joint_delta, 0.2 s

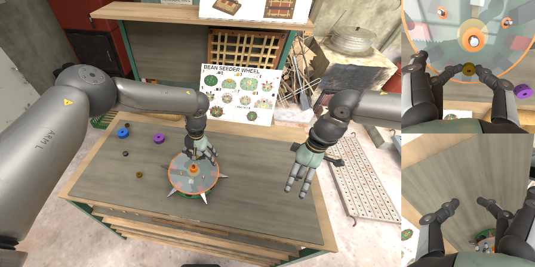R joints 106 59 -125 107 -67 2 -18, 477 -358 140, -1 0 -100, -90 43 1, 34, tips 0 -27 145, 23 102 129, 0 25 147, -23 101 131. L joints 94 1 -125 71 -58 14 65, 579 18 83, 1 1 -100, 14 99 1, 19, tips 0 21 145, 23 -80 144, 0 -16 146, -23 -86 142. Torso joints 837. Base. Head 0 48. Camera 135 -2 732, 67 0 -75, 0 -100 0

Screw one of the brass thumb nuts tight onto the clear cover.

R500499500499500501500501t500500500i500501500m500500499r500502498 L521486460506538527260485t500493498i500500500m500508497r500503501 B500500500
